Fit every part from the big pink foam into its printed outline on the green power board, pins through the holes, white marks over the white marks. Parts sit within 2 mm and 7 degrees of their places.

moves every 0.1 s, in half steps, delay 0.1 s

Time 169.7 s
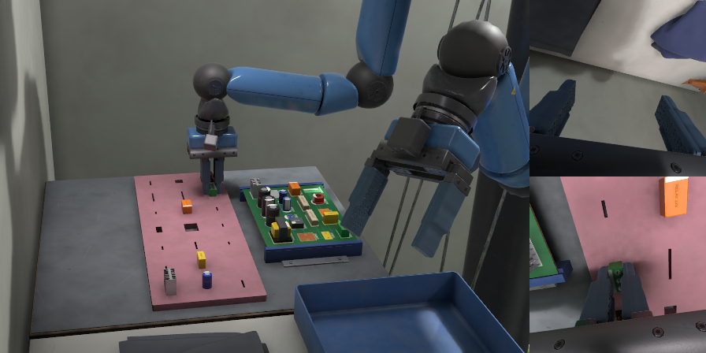C524 R480672611500600500402500478014e558617628 L536599431457573447560480423094e600608509

R502474500500498500505
R514454501500488500500
R530440501500476500500
R552446500500456500500
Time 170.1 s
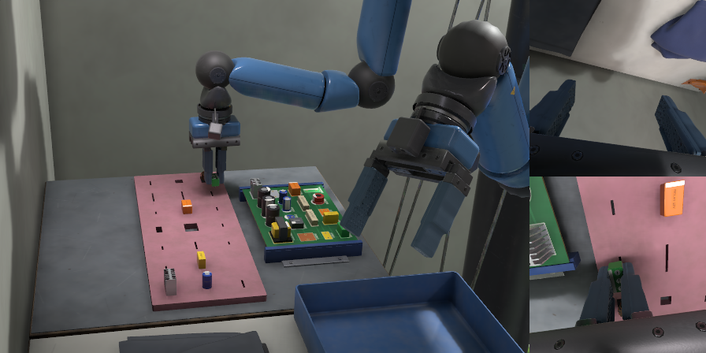C524 R483663611499600500405499469014e560617628 L536600431457573447560480423094e600608509

R576462501500434498500
R600480502500412498500
R616494501500398500500
R624500501500392500500
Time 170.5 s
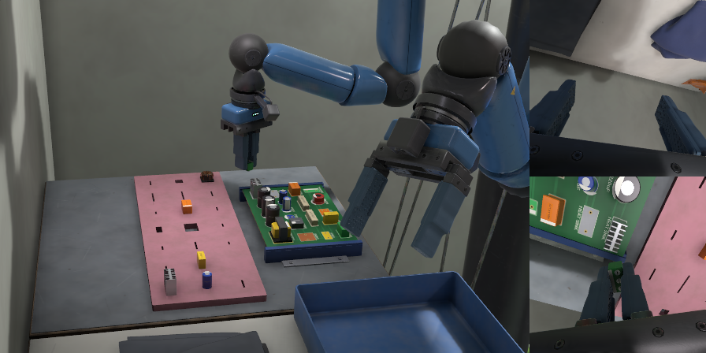C524 R503657612499600500442500419014e579616633 L536600431457573447560480423094e600608509

R620502501500394498500
R602506502500408498500
R582514501500426500500
R556528500500450500500
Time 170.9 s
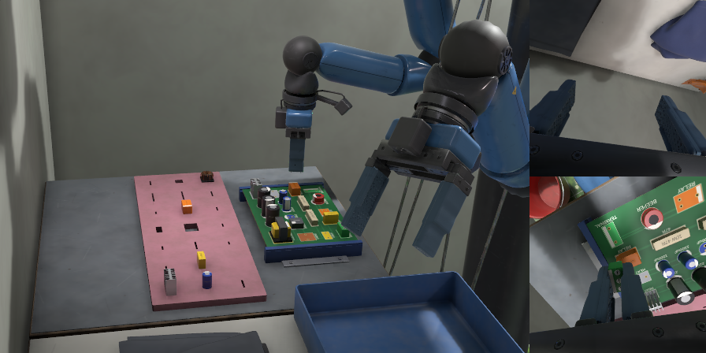C524 R527659612499600500508500400014e599609645 L536599431457573447560480423094e600608509

R532538501500472498500
R514534501500486498500
R504522500500496500500
R500510500
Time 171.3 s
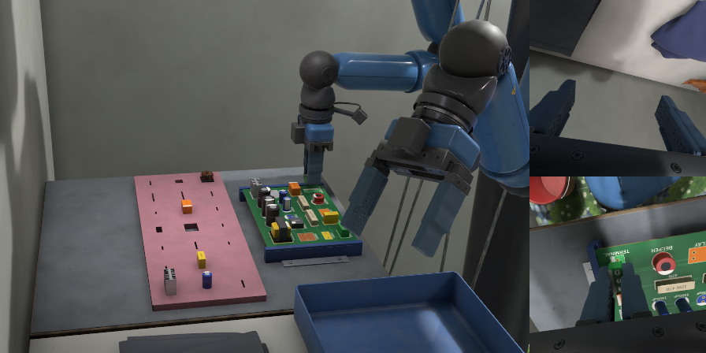C524 R531666612500600500522500402014e602607648 L536599431457573447560480423094e600608509

hold
hold
R500500500
R498502498500502500500
R498502496498504500500
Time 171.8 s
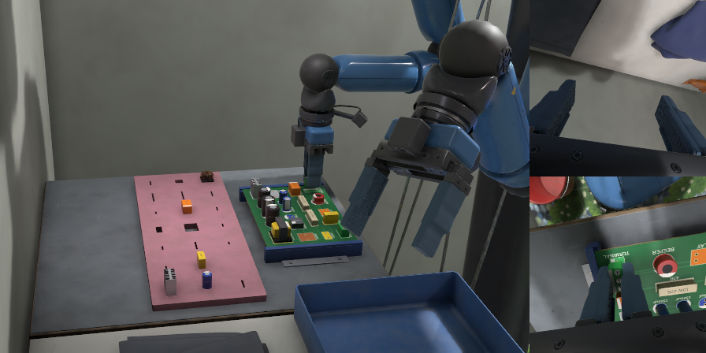C524 R531666612500600500521500402014e602607648 L536599431457573447560480423094e600608509

R500506498
R502510500
R500510500
R500508500
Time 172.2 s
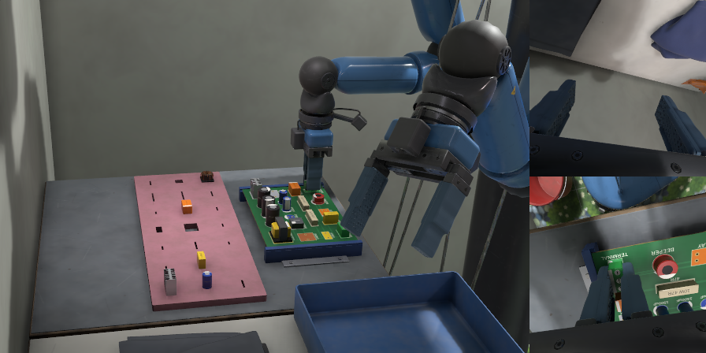C524 R531668611500600499520499402014e602607648 L536599431457573447560480423094e600608509

R500504500
hold
hold
R500502500500500500510
R500502500500500500507
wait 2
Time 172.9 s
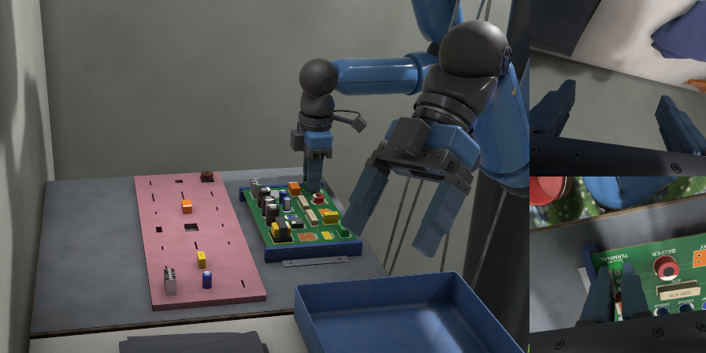C524 R531669611500600500520500402015e602607648 L536599431457573447560480423094e600608509

hold
hold
R500492500
R500480500
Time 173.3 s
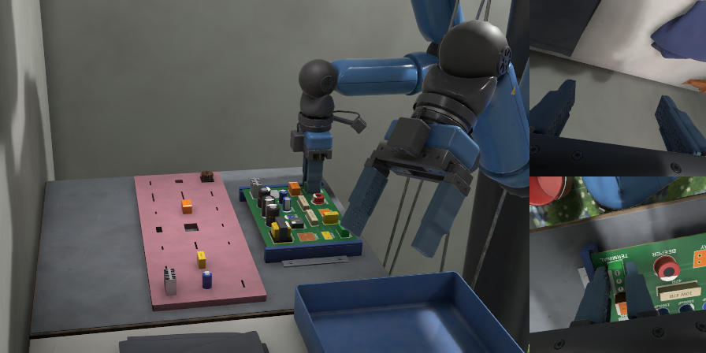C524 R531668611500600500520500402021e602607648 L536599431457573447560480423094e600608509

R500468502
R498460502
R484464503500500500521
R466480511
